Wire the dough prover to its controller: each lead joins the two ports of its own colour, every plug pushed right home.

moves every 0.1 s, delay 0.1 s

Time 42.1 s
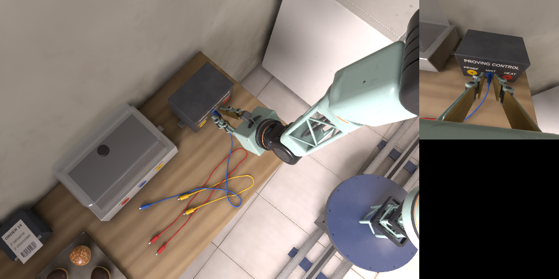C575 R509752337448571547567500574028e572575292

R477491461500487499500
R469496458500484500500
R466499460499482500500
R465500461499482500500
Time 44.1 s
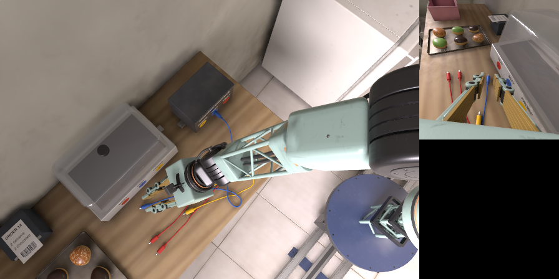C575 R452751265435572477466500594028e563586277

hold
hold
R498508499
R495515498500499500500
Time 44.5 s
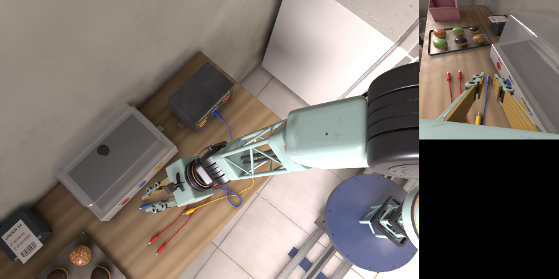C575 R451751266435572476466500594028e562587277

R492522497
R491522497
R492519498
R494514499500500501493
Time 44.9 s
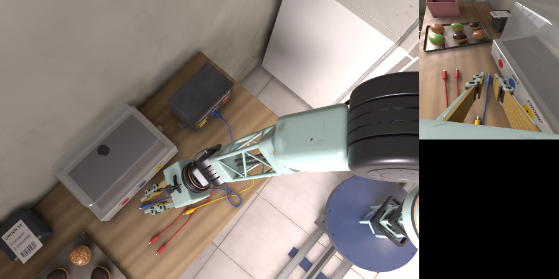C575 R448760264435572475465501594028e558596277

R497508499
R499504499
R500501499
hold
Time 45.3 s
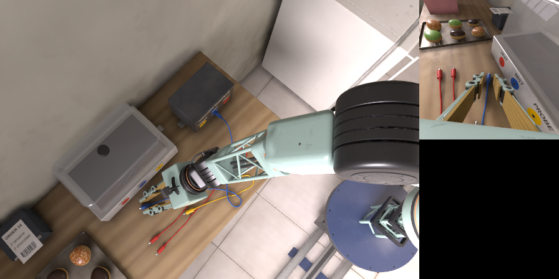C575 R447763264435572475465500594028e557598277

hold
R500500500500500500479
hold
R500500500
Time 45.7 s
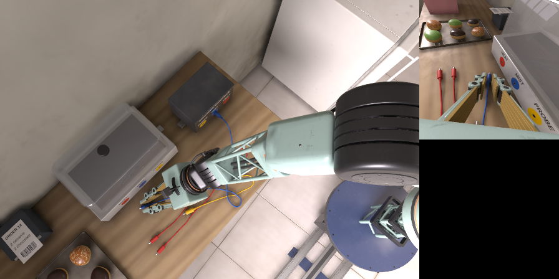C575 R447763264435572476465500594013e557598277

hold
hold
R500499500500501500500
R500498500500502500500
R501496500500507500500
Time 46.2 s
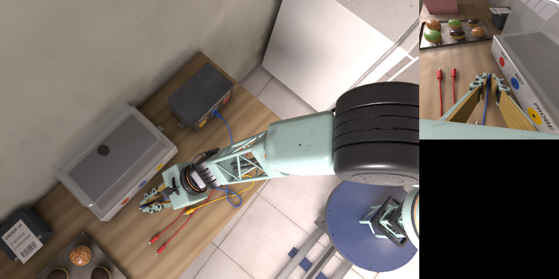C575 R447763264434572476466500594012e557598277

R501494500500512500500
R502493500501515500500
R502493501501517499500
R503493501501517499500
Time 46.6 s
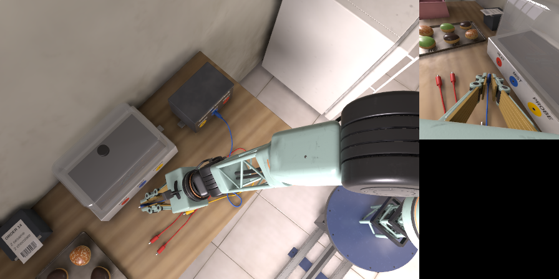C575 R447761264431571487482501598012e558594269

R503492500501517499500
R503492501502517500500
R504493501502517500500
R505494501501517500500
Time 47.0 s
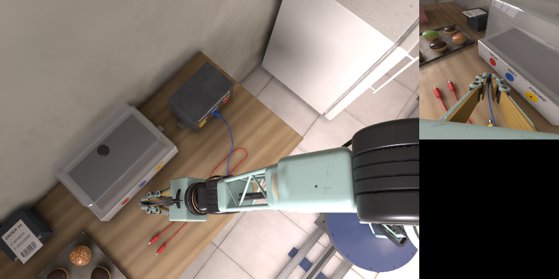C575 R449757265430572504506501600012e559590259

R505494501501518499500
R506495501501518499500
R508497501501518499500
R510500501501519500500
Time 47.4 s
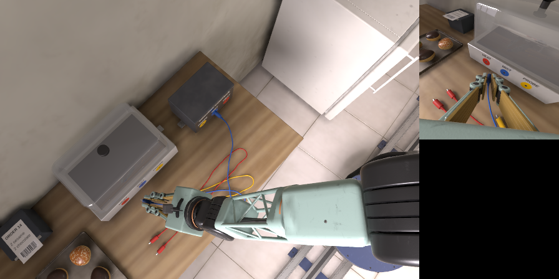C575 R450755265433572518527501596012e560588252

R510502501502520500500
R510504501502519500500
R509504501501519499500
R508504501501517499500
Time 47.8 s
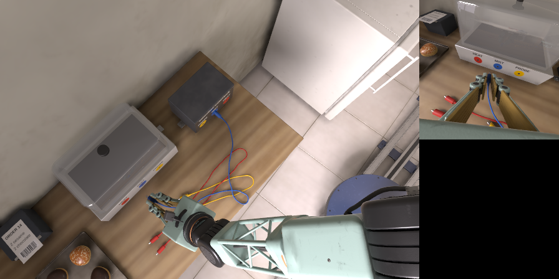C575 R455755266441572537555501584012e560591240

R505504500501513499500
R503503500501509500500
hold
R501500500
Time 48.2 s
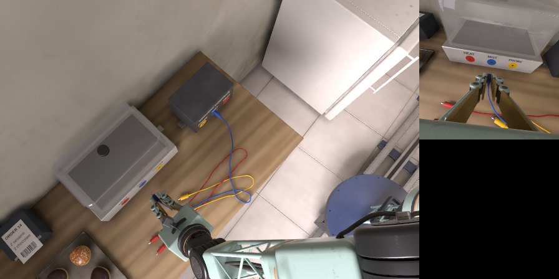C575 R457757266449572547568500573012e559594235

hold
hold
hold
R495500505
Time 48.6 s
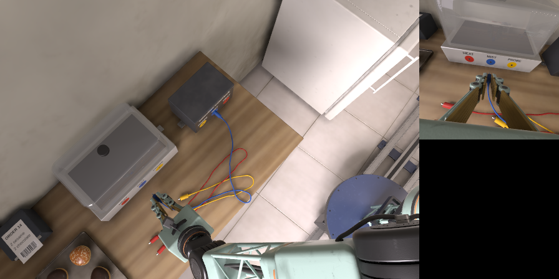C575 R457757266449572548568500573012e559594235

R490499510
R486500513
R485500514
R487500512
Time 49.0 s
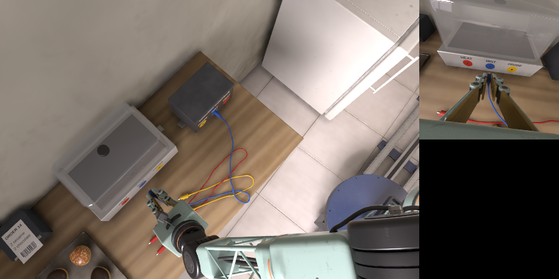C575 R451756271450572548568500573012e558596239

R490500509
R492499507
R493500507
R493499507501500502500
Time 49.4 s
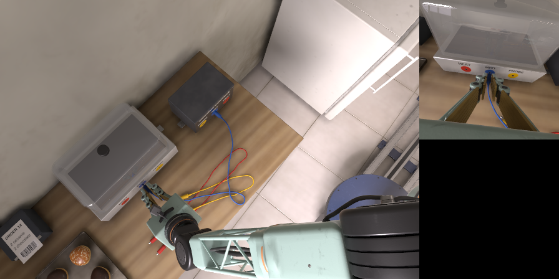C575 R448757274449572547568500573012e557598241

R491498508
R490499508502500503500
R490499509
R491499508
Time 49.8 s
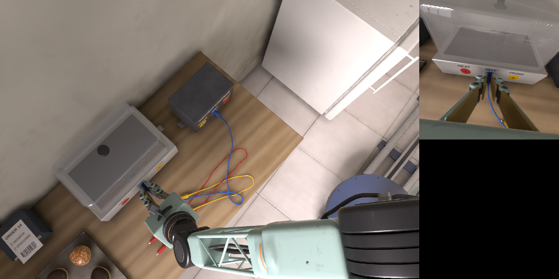C575 R447757275449571548568500573013e556599242

R493499506502500502500
hold
hold
R497500502500500500500
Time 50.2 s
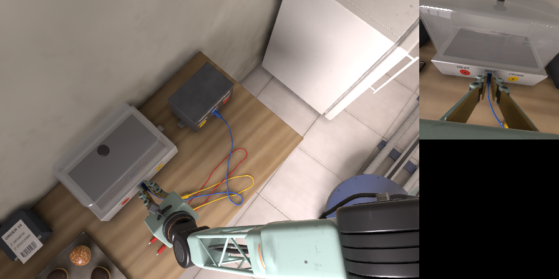C575 R446756276448571548568500573012e556599242

R500500500499500499500
R501500499
hold
R500501501
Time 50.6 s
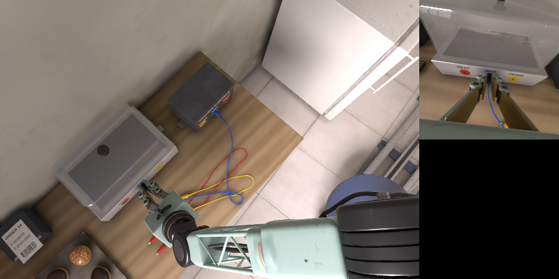C575 R446756276448571548568500573012e556599242

R500500502500500499515
hold
R499501501
hold
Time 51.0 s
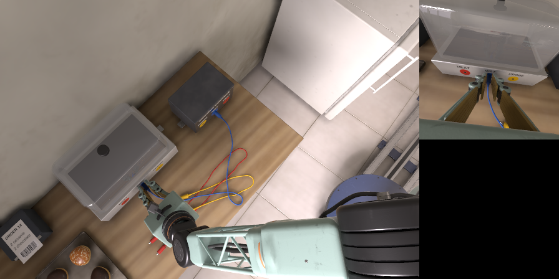C575 R446756276449571548568500573027e556599242

hold
hold
R499500501
R500499500
R501498499
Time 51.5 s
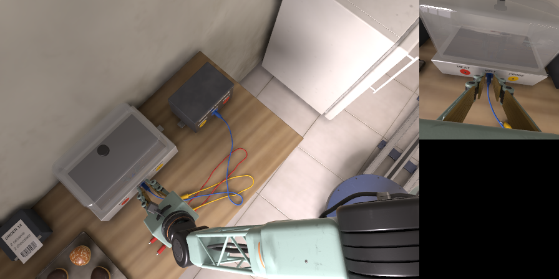C575 R446756276449572548568499573027e556599242

R503495497500499500500
R505493494500496500500
R506490492500490501500
R507490491499485500500
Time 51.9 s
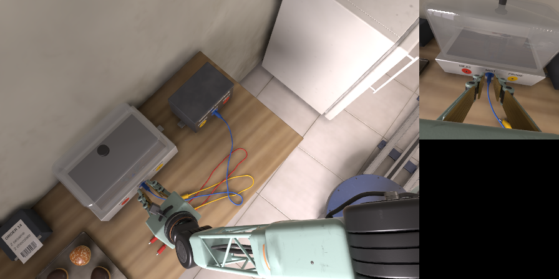C575 R448754274447571546565500576028e557596242

R508492490499483499500
R507492488499482499500
R507495487499483500500
R506495487499483500500
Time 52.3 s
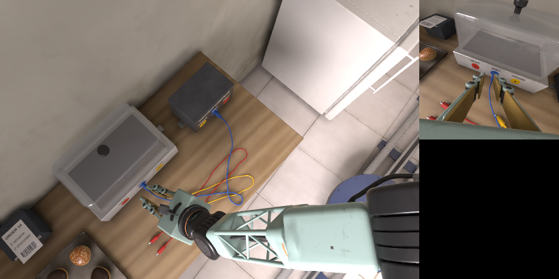C575 R451750269436571529541500591028e562586248

R506497486499482499500
R505498486499482499500
R504498486499482499500
R504499485499482499500
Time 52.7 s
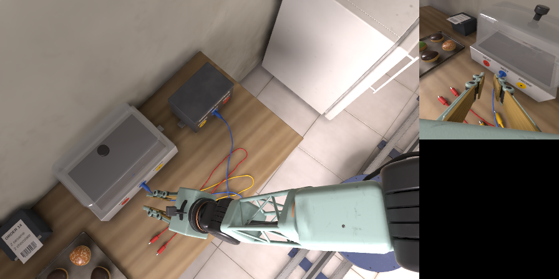C575 R453749263431572513517499599028e564582253

R504500484499482500500
R504501484498481500500
R503501484498480499500
R504501484499480499500
